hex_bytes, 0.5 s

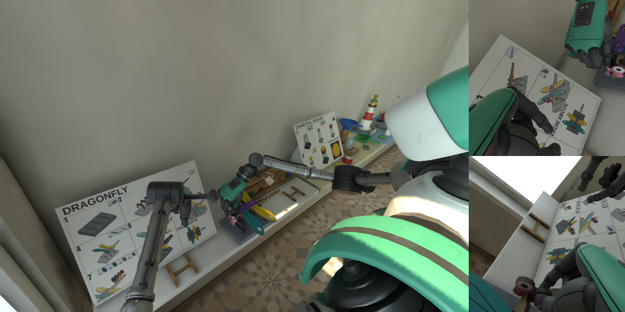R 11 595 578, -5 100 -5, -80 -7 -60, 0, tips 15 39 125, 16 57 125, 7 45 63, -10 43 56, -22 42 51. L -124 506 457, 0 100 0, 5 0 -100, 6, tips 15 -32 124, 15 -62 126, 6 -44 74, -10 -40 66, -21 -39 60. Base. Camera 1498, 2 51 86, 100 -4 0

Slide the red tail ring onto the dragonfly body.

800800800800800800EFB7FC7B48017F183E80180180D8248017E48258027EC824800800800800800800F17800800800800800800800800800800800800800800800800800800
